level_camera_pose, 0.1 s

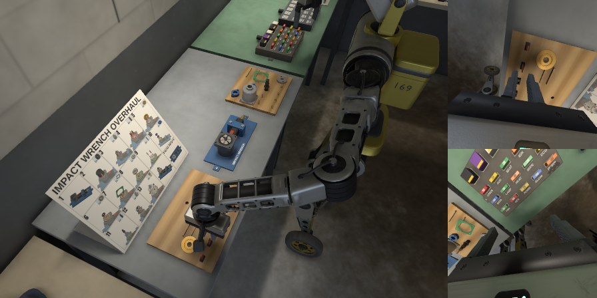R 375 722 1320, 0 100 0, 81 0 58, 110. L -43 826 337, 0 100 0, -91 0 41, 20. Base. Camera 911, 0 79 62, 100 0 0
R594681580500600500581500558110 L489707334500600500409500541020 B500500500

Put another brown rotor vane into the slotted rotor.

L489707335500600500409500541020
